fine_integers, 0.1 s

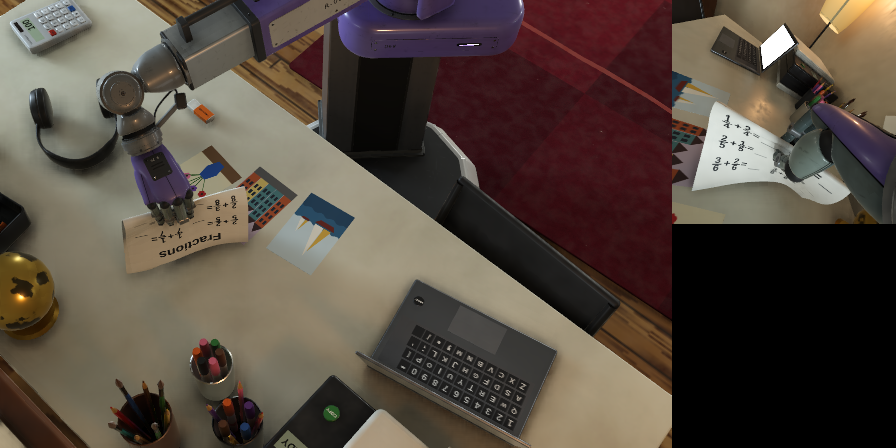R 459 -416 120, 10 8 -99, 88 46 12, 0, tips 16 40 120, 22 53 121, 4 54 122, -12 50 120, -27 51 106. Camera 1167 -239 1264, -51 6 -86, 6 100 3
45948,-41571,11997,16024,26438,1814,0,1579,4013,12039,2197,5326,12062,420,5441,12200,-1227,4988,11981,-2745,5115,10641

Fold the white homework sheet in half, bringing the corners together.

48242,-41007,13713,15212,26166,3917,0,1680,4815,11723,2102,4584,11780,421,5346,12091,-1223,4874,11969,-2731,5133,10664
